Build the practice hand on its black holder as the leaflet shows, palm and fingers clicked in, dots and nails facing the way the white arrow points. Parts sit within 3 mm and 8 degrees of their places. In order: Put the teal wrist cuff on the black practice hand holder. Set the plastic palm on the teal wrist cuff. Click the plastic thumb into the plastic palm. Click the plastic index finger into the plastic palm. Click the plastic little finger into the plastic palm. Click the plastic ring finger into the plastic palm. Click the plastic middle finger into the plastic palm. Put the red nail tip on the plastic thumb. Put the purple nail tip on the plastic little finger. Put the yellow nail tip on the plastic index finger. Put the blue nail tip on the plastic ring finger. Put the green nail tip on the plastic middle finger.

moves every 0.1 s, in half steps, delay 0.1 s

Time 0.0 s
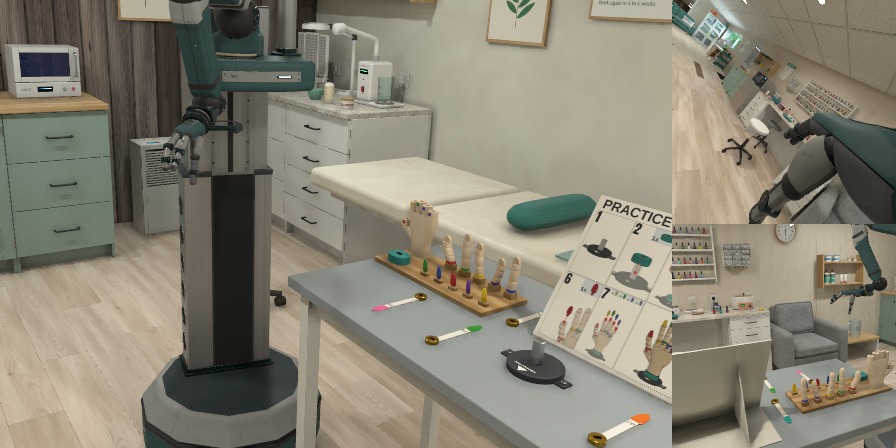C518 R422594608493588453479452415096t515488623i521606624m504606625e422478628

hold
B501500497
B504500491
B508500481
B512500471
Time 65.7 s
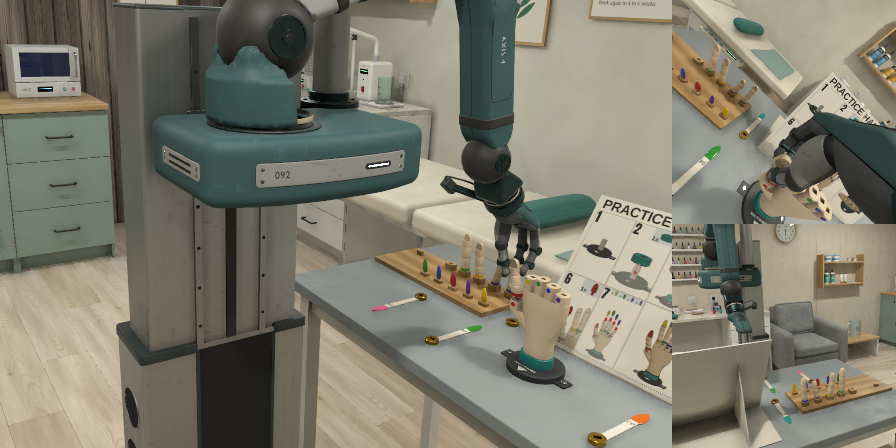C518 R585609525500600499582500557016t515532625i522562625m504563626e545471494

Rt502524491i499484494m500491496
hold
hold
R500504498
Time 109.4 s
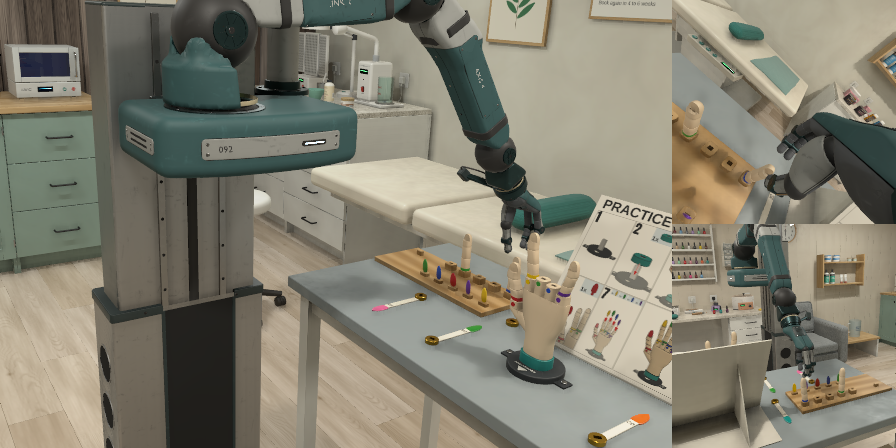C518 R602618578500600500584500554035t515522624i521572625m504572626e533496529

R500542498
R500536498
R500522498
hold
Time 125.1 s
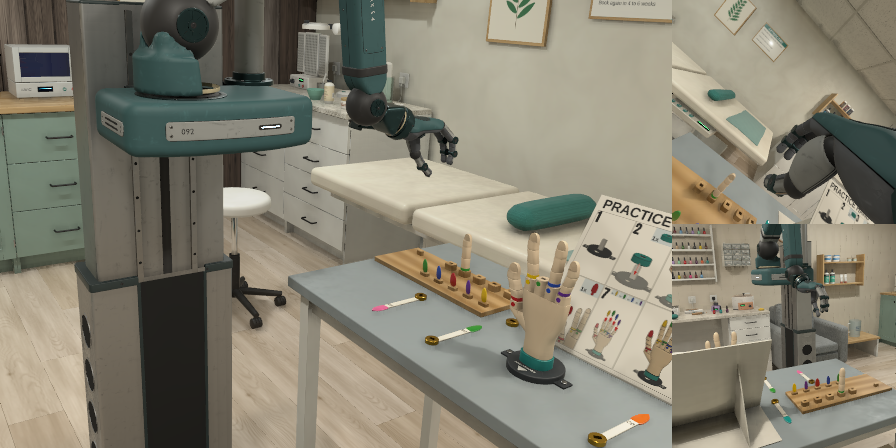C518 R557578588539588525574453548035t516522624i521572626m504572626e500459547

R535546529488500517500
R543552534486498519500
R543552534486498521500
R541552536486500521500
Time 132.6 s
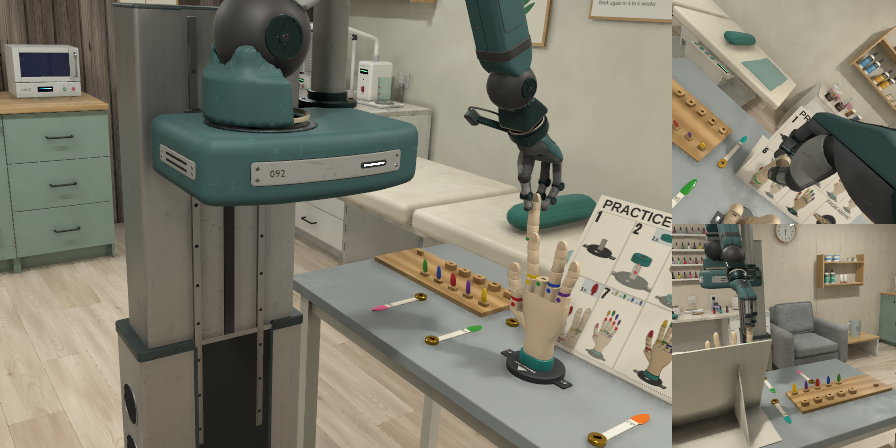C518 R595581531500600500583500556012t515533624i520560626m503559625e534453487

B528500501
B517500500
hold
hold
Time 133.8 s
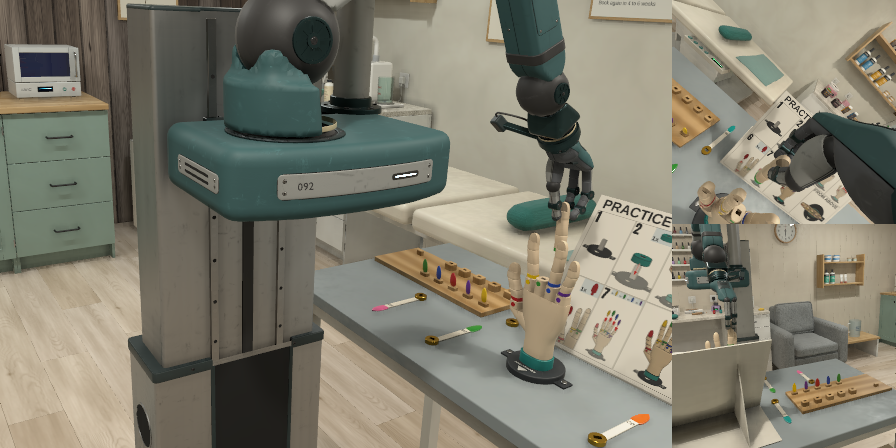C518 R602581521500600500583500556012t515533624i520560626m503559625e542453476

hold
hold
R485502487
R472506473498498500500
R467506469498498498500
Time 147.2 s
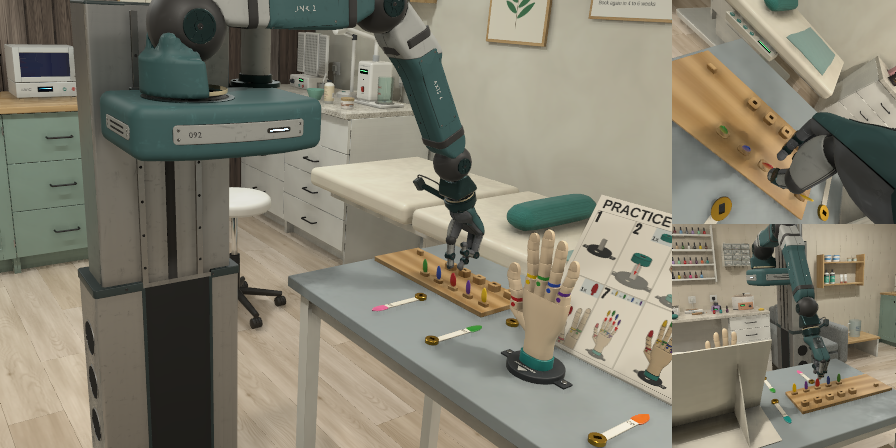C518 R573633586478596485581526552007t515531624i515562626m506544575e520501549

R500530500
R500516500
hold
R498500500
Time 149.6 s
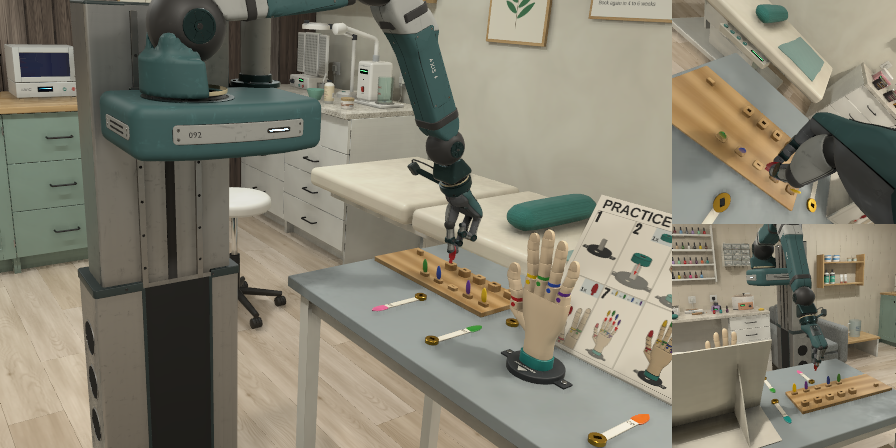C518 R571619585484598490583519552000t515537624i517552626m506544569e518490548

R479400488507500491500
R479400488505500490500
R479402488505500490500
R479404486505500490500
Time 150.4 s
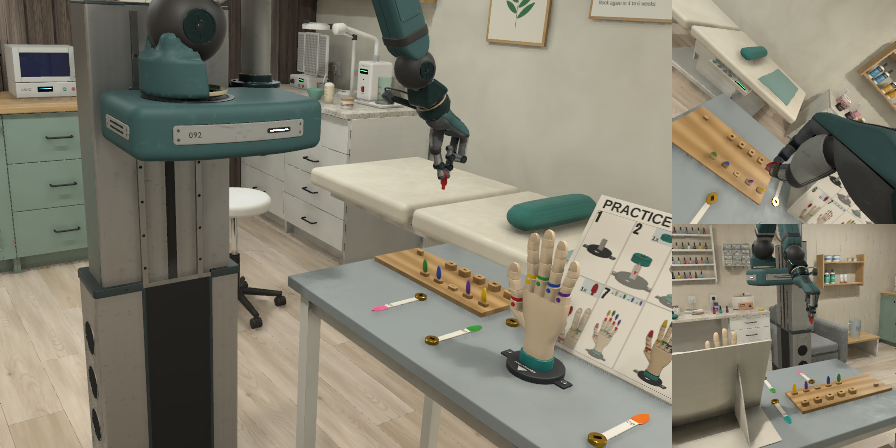C518 R560578579501600500585499553000t515537624i517552626m506544569e500452537

R447482485505496494500
R469496493
hold
hold
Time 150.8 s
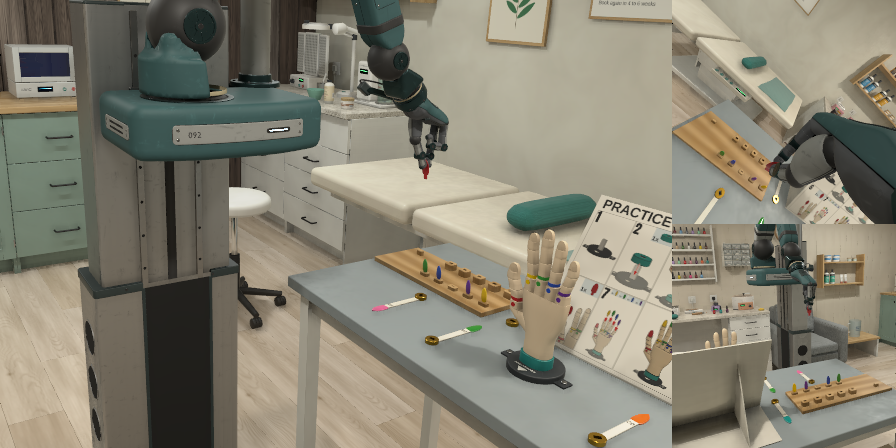C518 R551574577505600503583494555000t515537624i517552626m506544569e493445534

hold
hold
B507500500
B518500500
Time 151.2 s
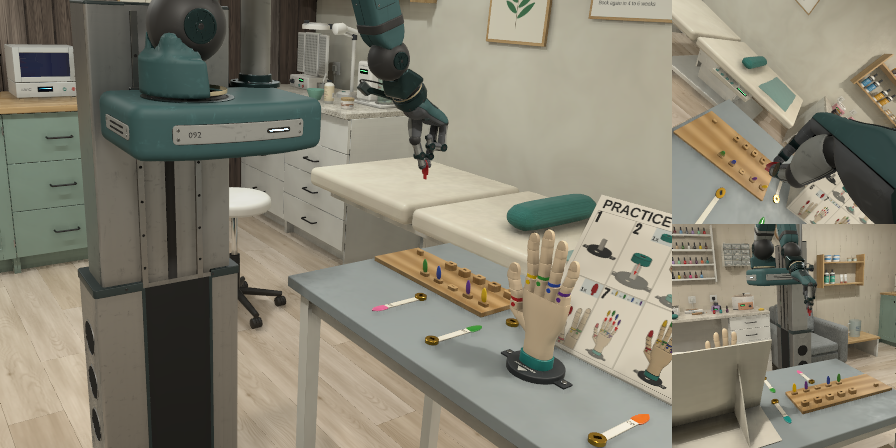C518 R551574577504600503583495555000t515537624i517552626m506544569e493445534

B531500500
B542500499
B552500499
B558500499
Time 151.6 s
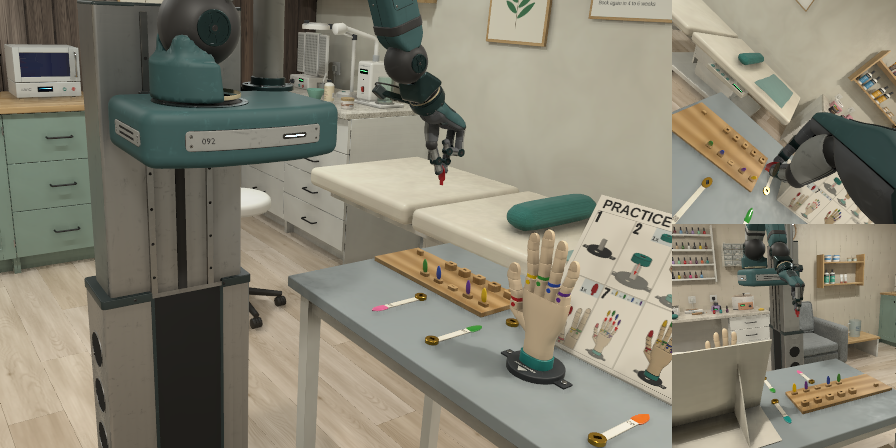C518 R559574564504600503583495555000t515537624i517552626m506544569e499445524

B562500499
B563500499
B562500499
B556500499
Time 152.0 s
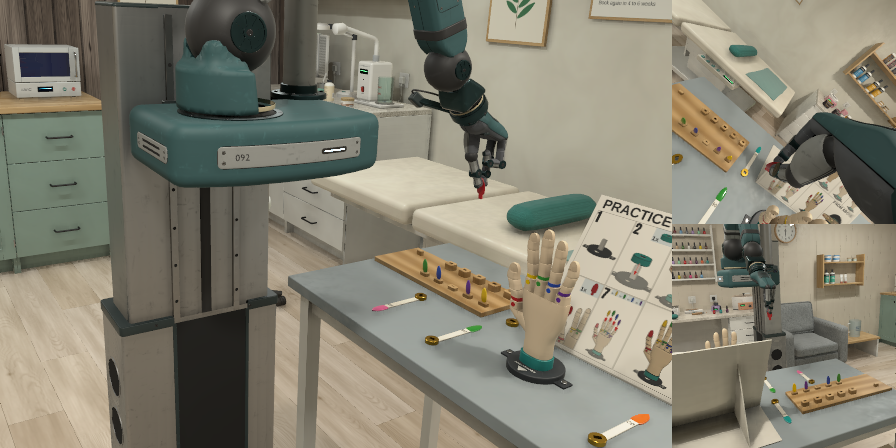C518 R574574541504600503584495555000t515537624i517552626m506544569e514445502

B549500500
B539500500
B527500500
B513500500
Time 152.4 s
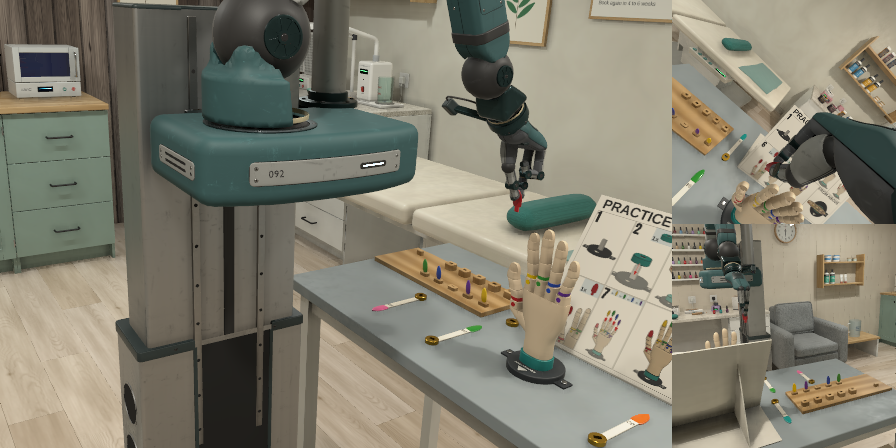C518 R585575525504600503584495555000t515537624i517552626m506544569e526445484

hold
hold
hold
hold
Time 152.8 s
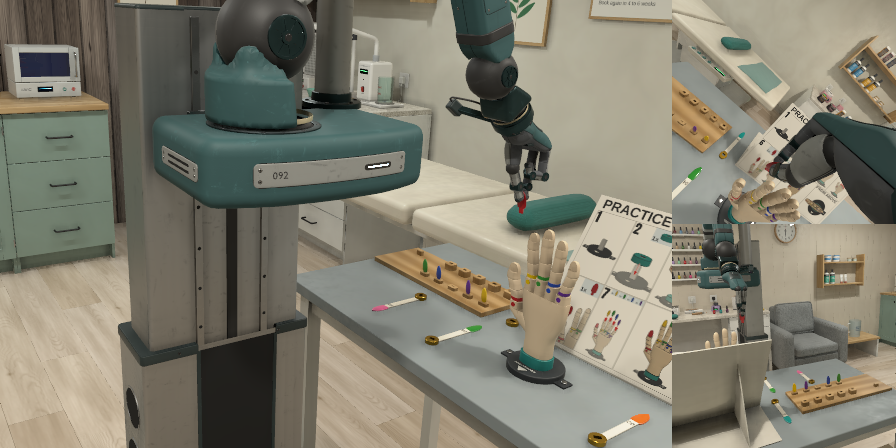C518 R585574524504600503584495555000t515537624i517552626m506544569e527445481

hold
hold
R498504502
R500524498500502502500
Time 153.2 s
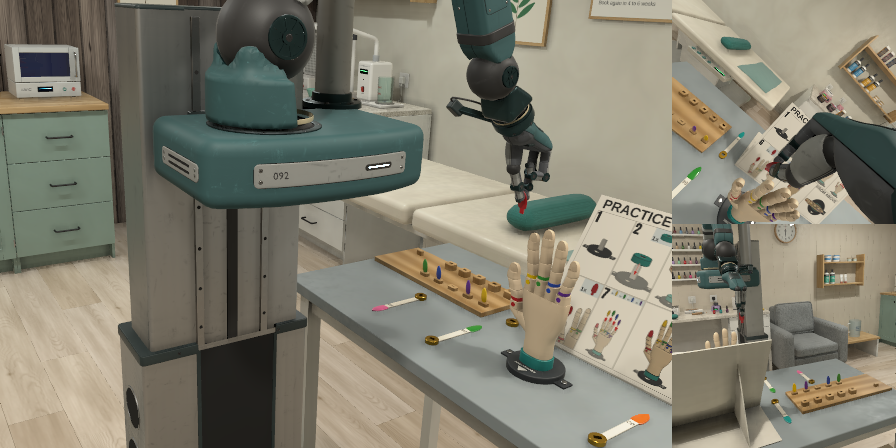C518 R586575524504600503584495555000t515537624i517552626m506544569e527445481

R500544498
R500558498502502502500
R498566500502504504500
R498566498
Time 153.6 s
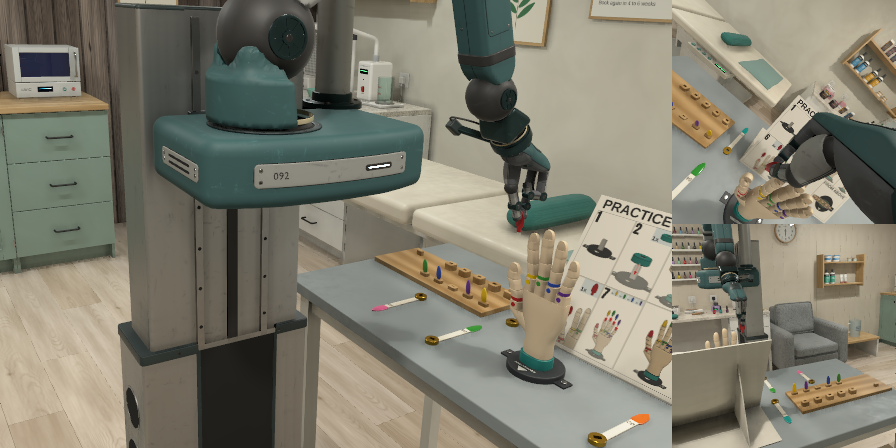C518 R586585523502600503585496553000t515537624i517552626m506544569e532450484

R498560498502502502500
R500548498
R500536500
R500520500500500500500
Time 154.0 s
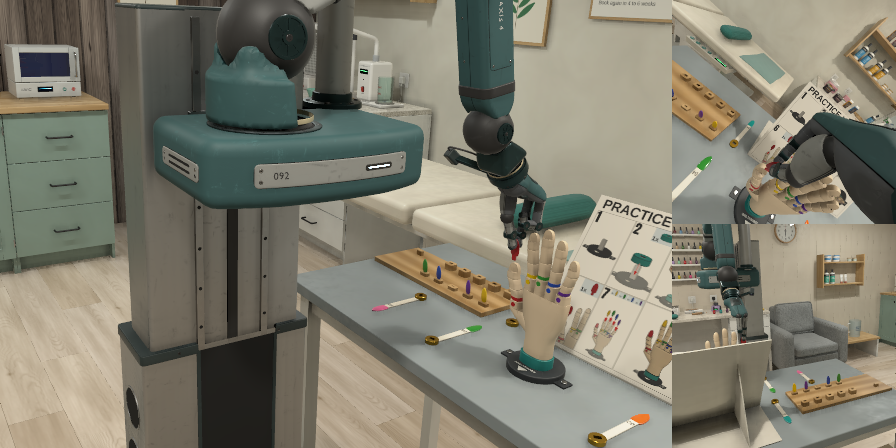C518 R585597523501600504586497552000t515537624i517552626m506544569e540460489

hold
hold
hold
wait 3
R500502500502502500500
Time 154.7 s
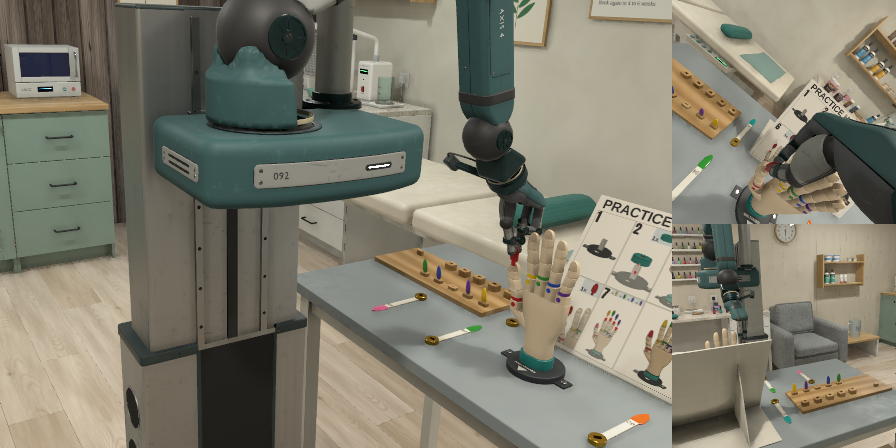C518 R585598523501600503586497552000t515537624i517552626m506544569e541462489

R500506500504504498500
R500508498504504498500
R500510498504504500500
R500512500
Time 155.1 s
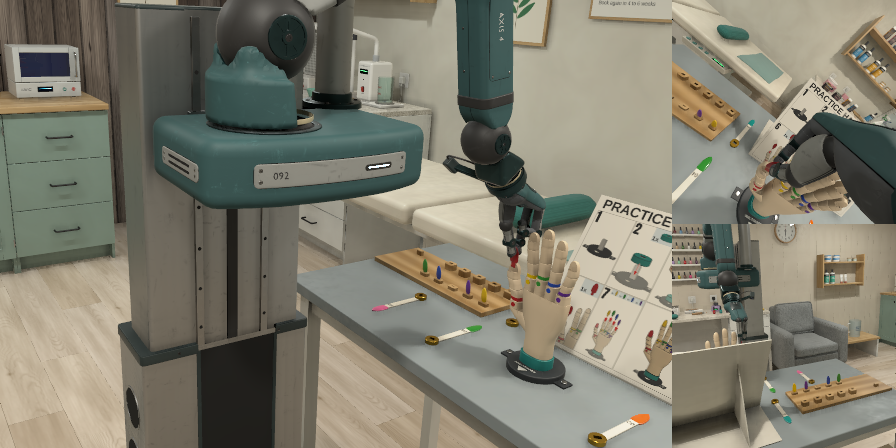C518 R585599523502600506587496550000t515537624i517552626m506544569e542463490

R500512500
R500508500
hold
hold
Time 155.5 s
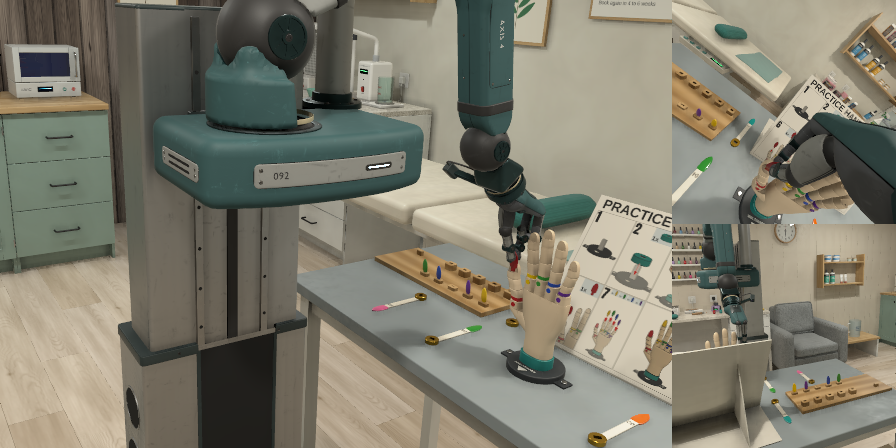C518 R586602523501600507587496549000t515537624i517552626m506544569e543465490

hold
R498504500
R498510502
hold
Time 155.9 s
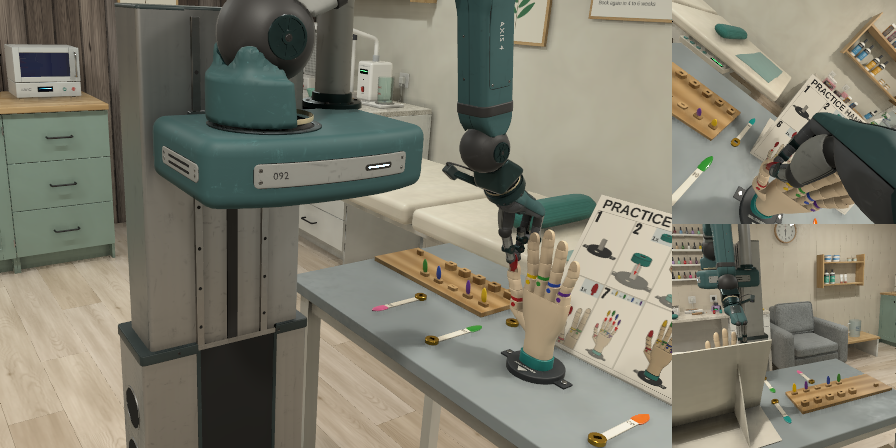C518 R585602523501600507587496549000t515537624i517552626m506544569e543466491

hold
hold
Ri500497499
Rt500501500i500499500
Rt500499500i500501500
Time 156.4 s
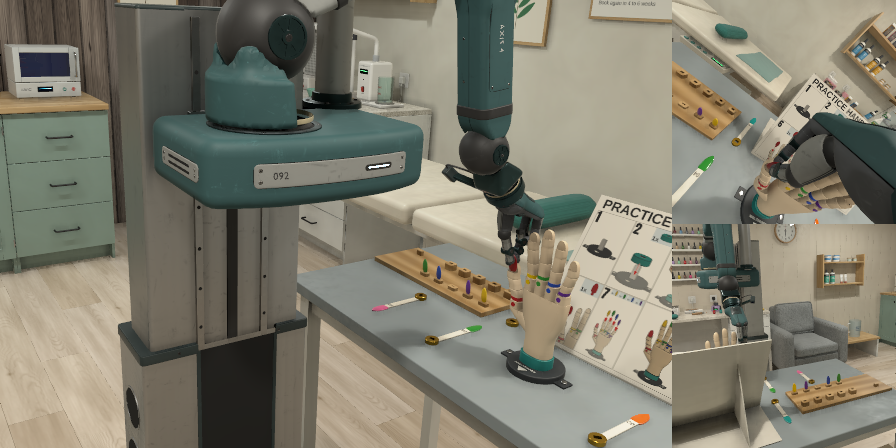C518 R585603523501600507587496549000t515537624i517552626m506544569e543467491

Rt500496500i500503500
Rt500495500i499506500
Rt500492500i498516501m500500503
Rt500496500i498519499m500500504
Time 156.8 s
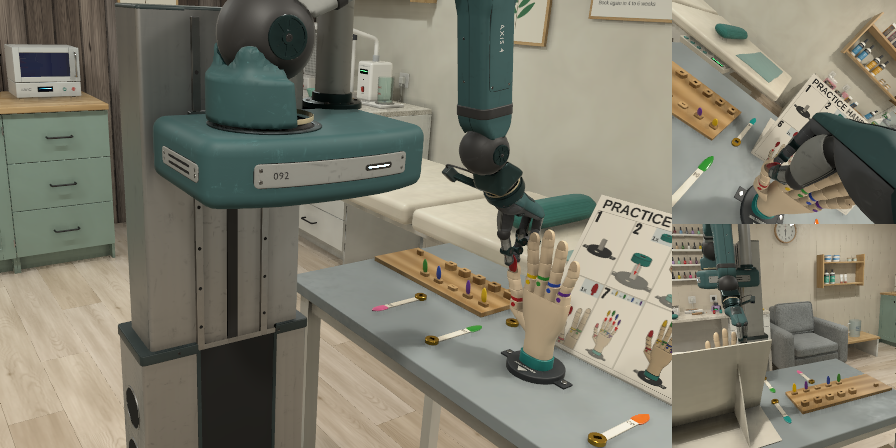C518 R585603523501600507587496549000t515534624i517552626m506544569e543467491

Rt500499500i498514498m500500504
Rt500502500i500501499
Ri500495500m500500502
hold
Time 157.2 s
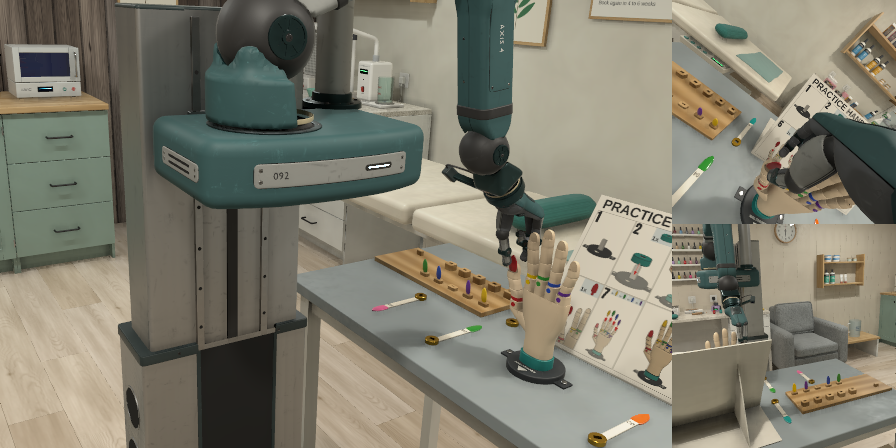C518 R585603523501600507587496549011t515530625i515568625m506544573e543467491

hold
hold
Ri500499500
R500496500
R500470500
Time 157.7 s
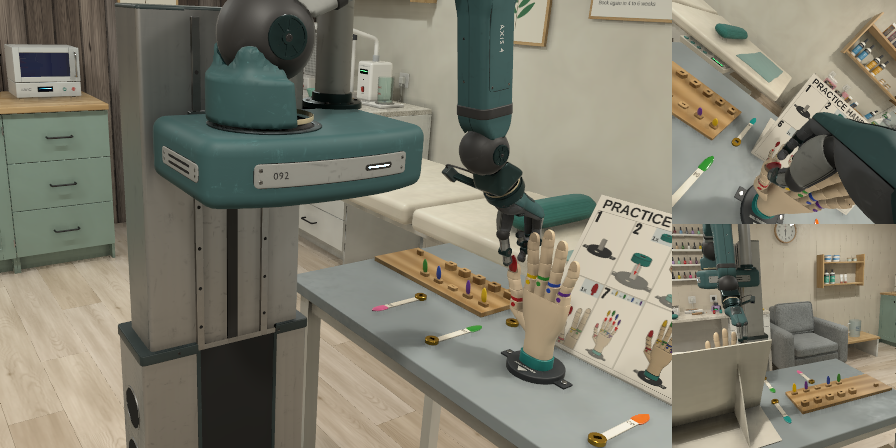C518 R585603523501600507587496549007t515531625i515563625m507544574e543467491

R500442500
R498426500
R500422500500500498500
R506432505505498490500
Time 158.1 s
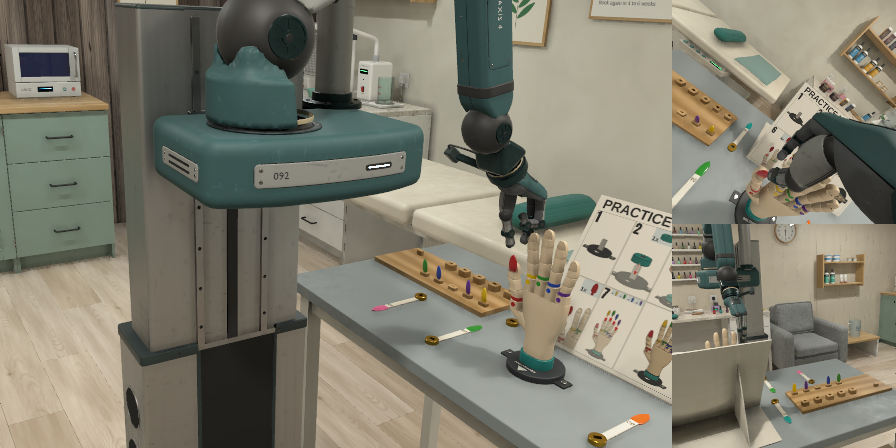C518 R585593524502600507587495549007t515531625i515562625m507544574e538458488

R513444509510496481500
R519462514512496475500
R521476514515496471500
R523482514515496467500
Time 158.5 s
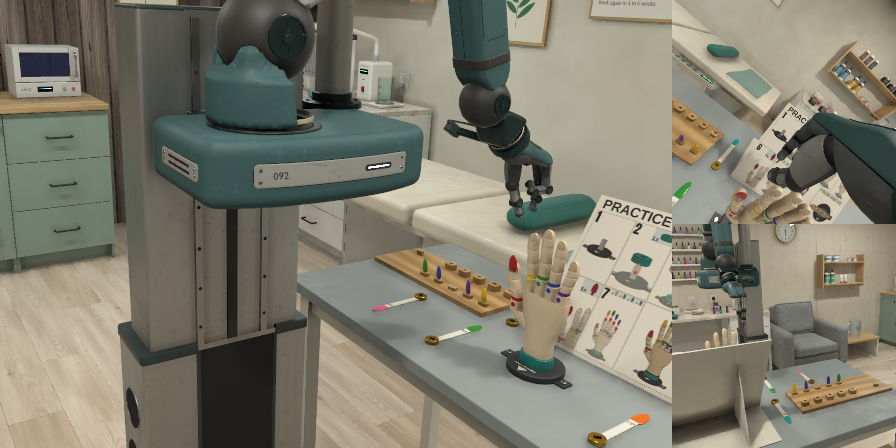C518 R588580525514598513585482550007t515531625i515562625m507544574e533451484

R523484514515496467500
R519486514513496473500
R513490509510498479500
hold
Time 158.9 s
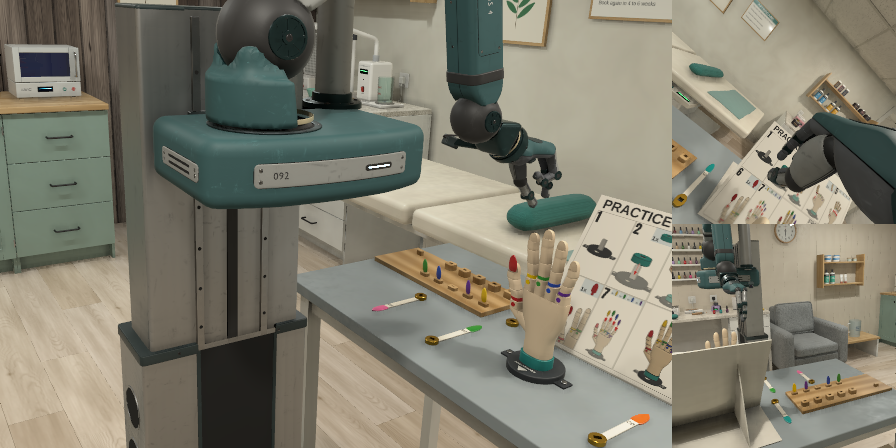C518 R594576529534591523577458549007t515531625i515562625m507544574e536455487

R502500500502500496500
hold
hold
hold
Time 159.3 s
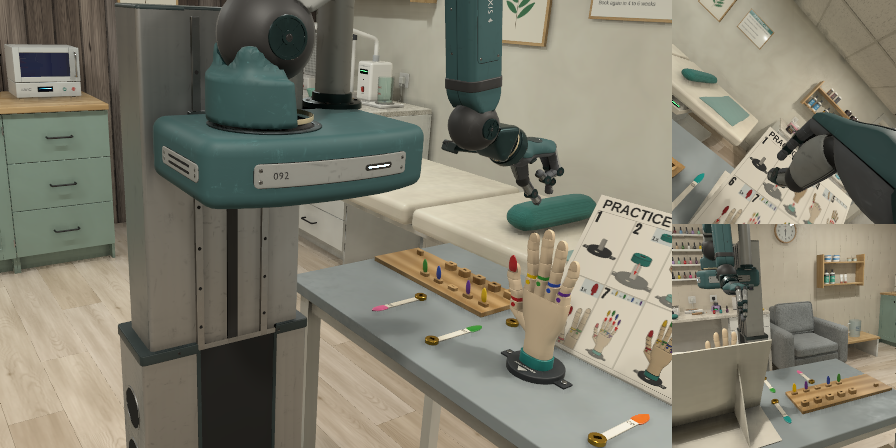C518 R595575530539588526574453548007t515531625i515562625m507544574e537457487

B492500500
B479500500
B465500500
B454500500
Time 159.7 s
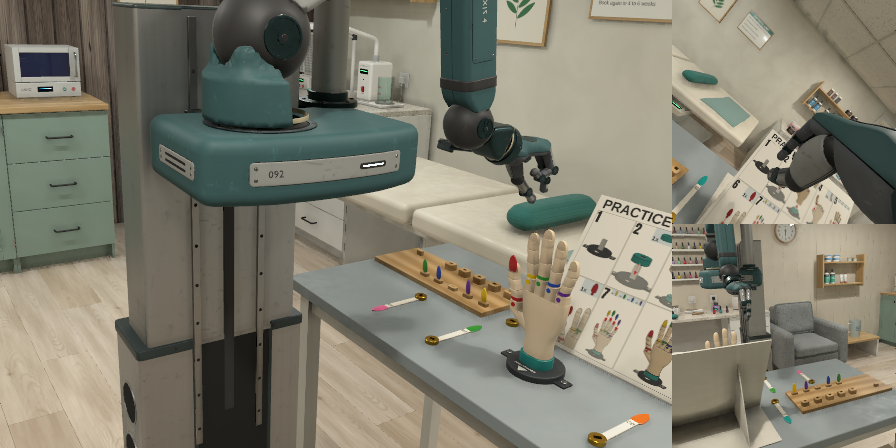C518 R592575534539588526574453548007t515531625i515562625m507544574e535457491

B446500500
B441500500
B441500501
B445500501
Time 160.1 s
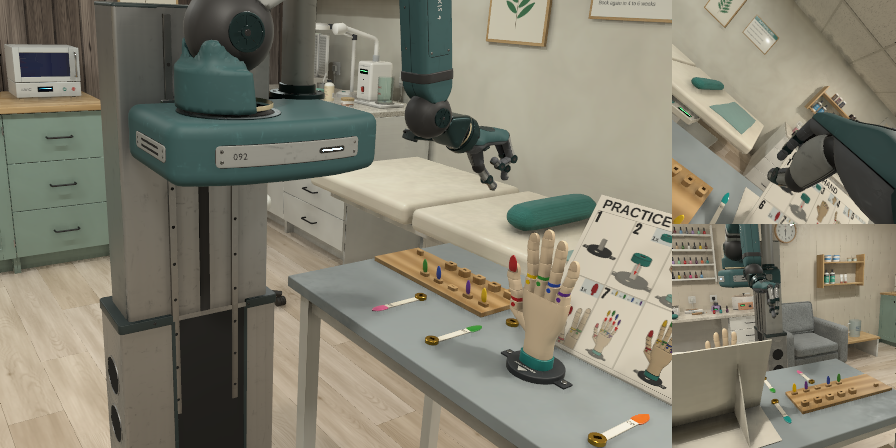C518 R579575554539588526574453548007t515531625i515562625m507544574e523457509

B452500500
B463500500
B477500500
hold
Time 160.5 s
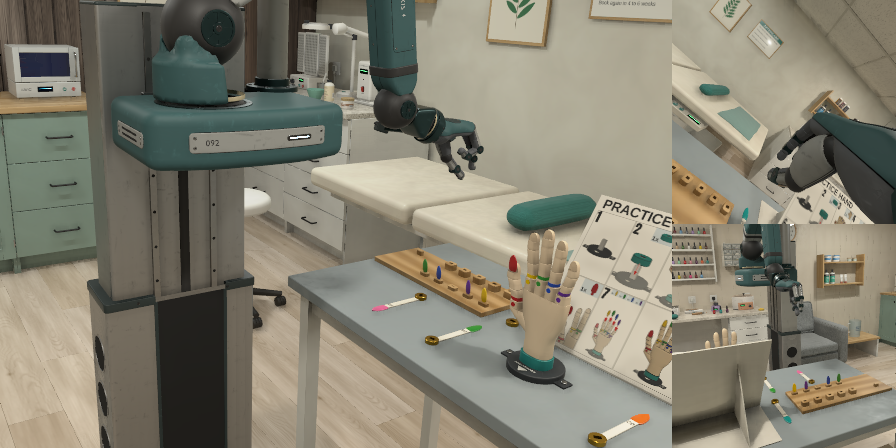C518 R568575571539588526574453548007t515531625i515562625m507544574e511457527

hold
R502502496500500502500 B500500500
R504516502495500508500
R505534509489500515500
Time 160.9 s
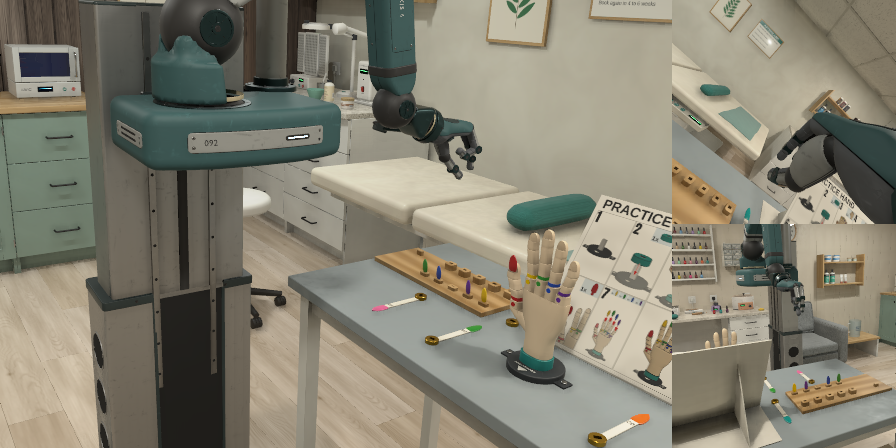C518 R568576571538589525575454548007t515531625i515562625m507544574e510457529

R511550507486500521500
R516558504484500525500
R514558505483500527500
R511558507483500527500
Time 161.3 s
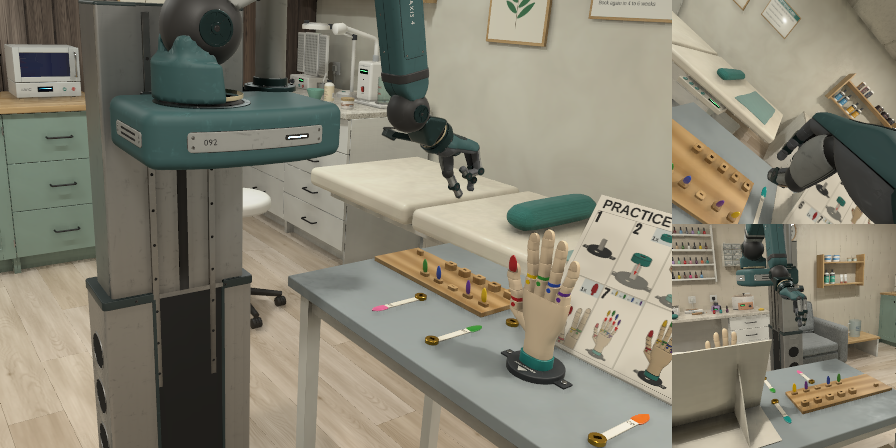C518 R570588572523596515581472552007t515531625i515562625m507544574e513461531

R513560507481500526500
R515560507481500526500
R515560507483500527500
R513560507483502527500
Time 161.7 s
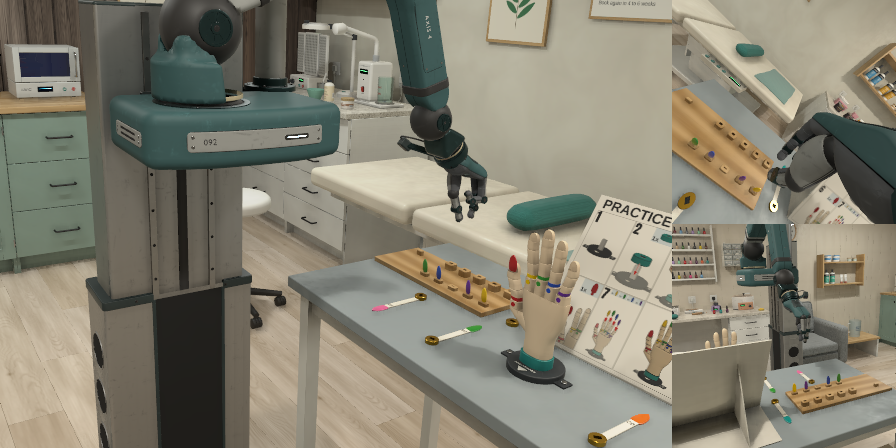C518 R572601574503600502584496554007t515531625i515562625m507544574e517468533

R513560507483500527500
R516558505484500525500
R514550505486500521500
R508538505491500515500
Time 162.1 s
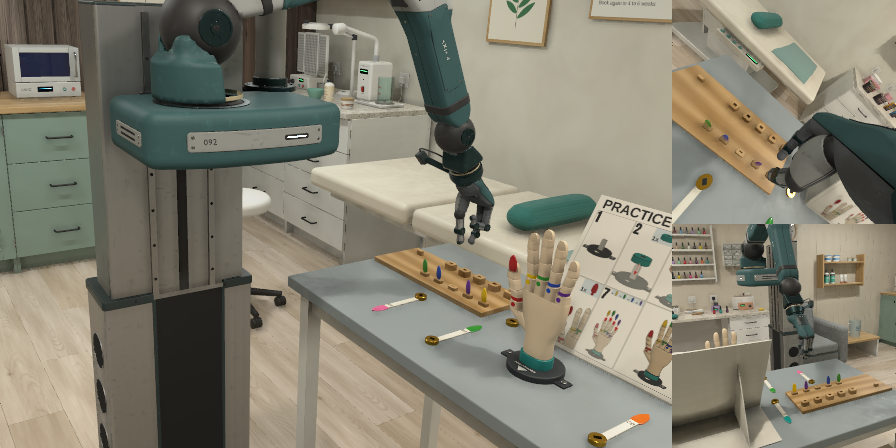C518 R575614575484598490583519553007t515531625i515562625m507544574e522480536

R504518502495500508500
R502504500
R500500498500500500500
hold
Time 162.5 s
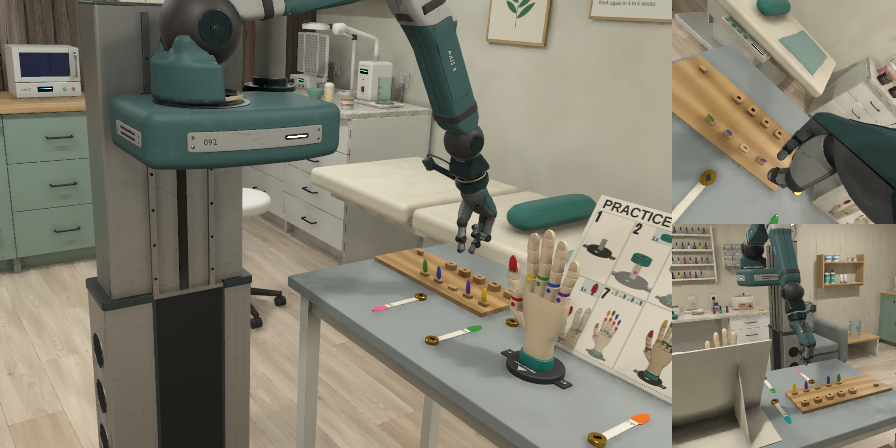C518 R575618575478597486581526552007t515531625i515562625m507544574e524486537

hold
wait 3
R506520505
R513542507
R517556508
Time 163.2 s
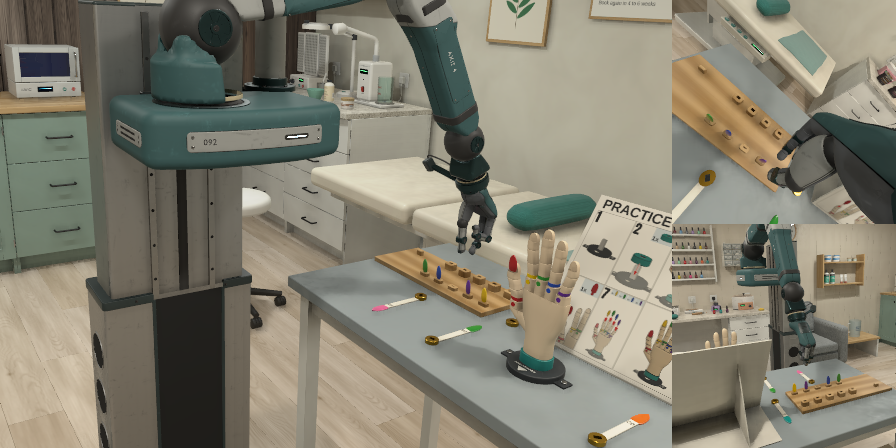C518 R576619575478597486581526552007t515531625i515562625m507544574e525488538

R517560508
R512552505
R506542503500498498500
R502536500
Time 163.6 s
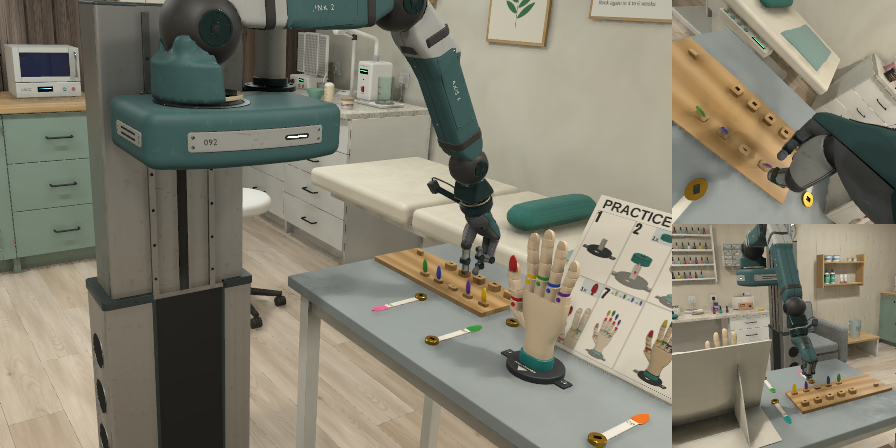C518 R579631577478596486581526552007t515531625i515562625m507544574e527501539

R500530500
R500518500
hold
hold
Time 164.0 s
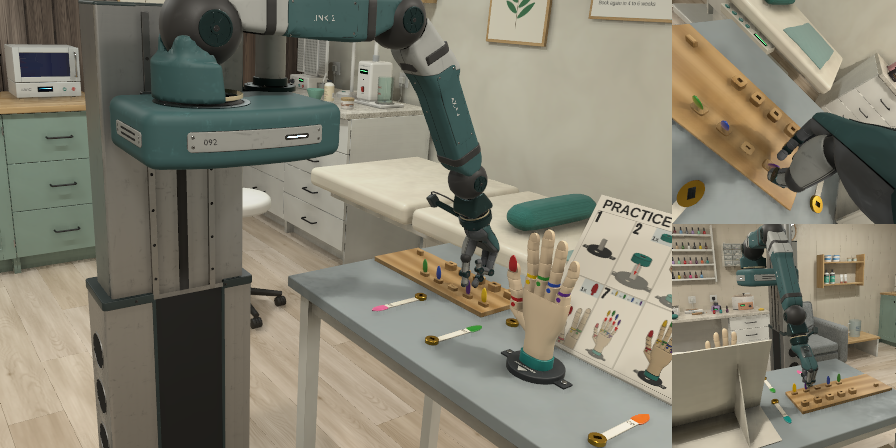C518 R580638577479597486581526553007t515531625i515562625m507544574e527507539

hold
Rt500505500i500496500
hold
Rt500505500i500495500
Rt500505500i501495500
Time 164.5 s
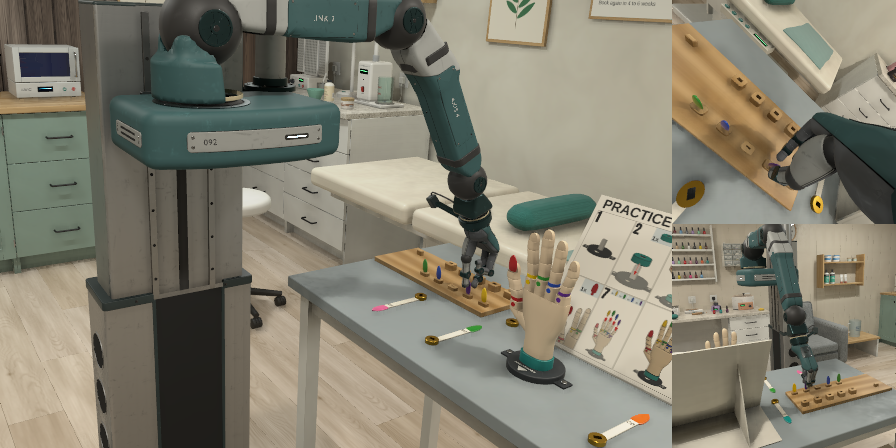C518 R580638577479597486581526553002t515535625i516560625m507544574e527507539

Rt500505500i501495500
Rt500505500i501495500
Rt500505500i500496500
Rt500505498i500496498m500500499
